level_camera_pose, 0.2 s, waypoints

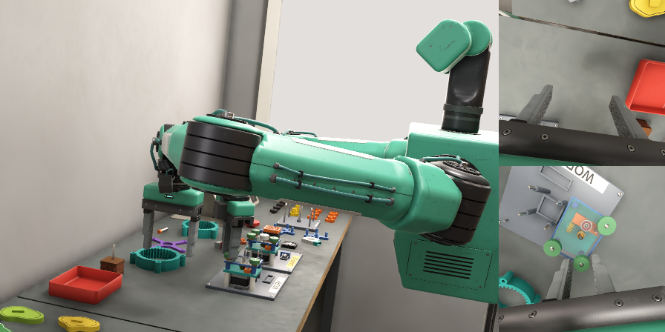R -1 405 1336, 0 100 0, 44 0 -90, 28. L -123 364 1191, 0 100 0, -97 0 26, 80. Base. Camera 493, 2 15 99, 99 -10 0
R500601584500600500544500410028 L469591548500600500403500526080 B500500500

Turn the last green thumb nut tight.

R500601584501600501581500442017
